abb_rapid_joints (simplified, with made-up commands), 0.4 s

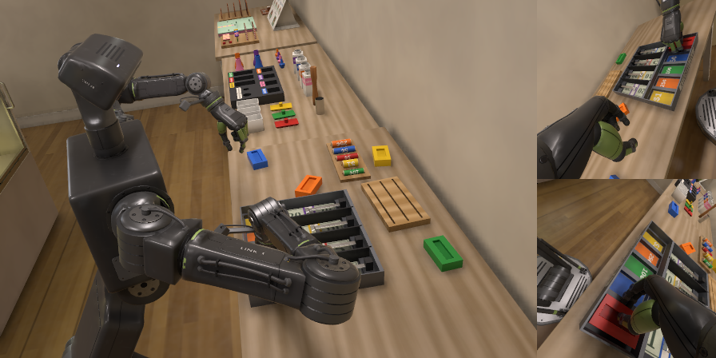R joints 77 42 -102 133 62 -62 21, 281 -78 39, -8 -26 -96, 25 93 -27, 12, tips 15 35 124, 23 62 126, 6 62 125, -10 43 56, -22 42 51. L joints 67 97 -65 121 112 -57 -31, 354 338 182, 0 -1 -100, -63 78 0, 14, tips 15 -26 124, 16 -68 125, 6 -43 74, -10 -41 66, -21 -39 60. Torso joints 453. Base. Camera 65 -896 847, 25 81 -53, 92 -37 -12
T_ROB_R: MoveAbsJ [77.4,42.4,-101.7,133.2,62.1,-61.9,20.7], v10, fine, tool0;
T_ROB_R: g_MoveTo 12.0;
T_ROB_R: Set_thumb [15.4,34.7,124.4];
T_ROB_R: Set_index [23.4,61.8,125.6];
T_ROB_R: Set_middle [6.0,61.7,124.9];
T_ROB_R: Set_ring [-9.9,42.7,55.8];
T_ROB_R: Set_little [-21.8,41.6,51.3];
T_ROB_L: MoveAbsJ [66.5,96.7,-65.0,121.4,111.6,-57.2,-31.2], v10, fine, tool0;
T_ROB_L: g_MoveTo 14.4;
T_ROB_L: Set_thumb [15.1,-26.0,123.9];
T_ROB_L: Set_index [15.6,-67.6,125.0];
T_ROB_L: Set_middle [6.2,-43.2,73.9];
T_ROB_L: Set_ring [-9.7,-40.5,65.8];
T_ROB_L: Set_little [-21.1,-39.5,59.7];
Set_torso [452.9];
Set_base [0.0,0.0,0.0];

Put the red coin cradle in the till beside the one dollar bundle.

T_ROB_R: MoveAbsJ [76.9,42.3,-101.9,132.8,61.5,-61.6,20.5], v10, fine, tool0;
T_ROB_R: g_MoveTo 0.5;
T_ROB_R: Set_thumb [15.0,37.4,123.5];
T_ROB_R: Set_index [23.4,60.6,124.8];
T_ROB_R: Set_middle [6.0,60.6,124.3];
T_ROB_R: Set_ring [-10.1,42.5,55.8];
T_ROB_R: Set_little [-21.2,41.2,51.7];
T_ROB_L: MoveAbsJ [66.5,96.6,-65.0,121.3,111.6,-57.2,-31.3], v10, fine, tool0;
T_ROB_L: g_MoveTo 14.6;
T_ROB_L: Set_thumb [15.1,-25.9,123.9];
T_ROB_L: Set_index [15.5,-67.4,125.0];
T_ROB_L: Set_middle [5.8,-43.9,74.0];
T_ROB_L: Set_little [-20.9,-39.5,59.8];
Set_base [0.1,0.1,0.0];
